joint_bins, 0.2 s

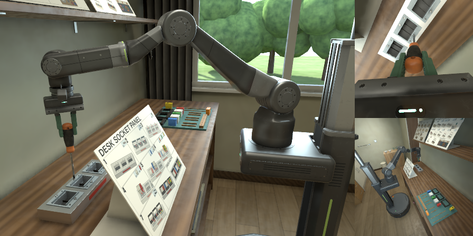R joints -27 65 32 0 82 76, 735 265 223, 0 0 -100, 76 65 0, 31. Torso joints 520. Base. Camera 216 979 541, 20 -93 -32, -98 -21 0

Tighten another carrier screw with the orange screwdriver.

128 128 127 128 130 220 50 128 128 128 128
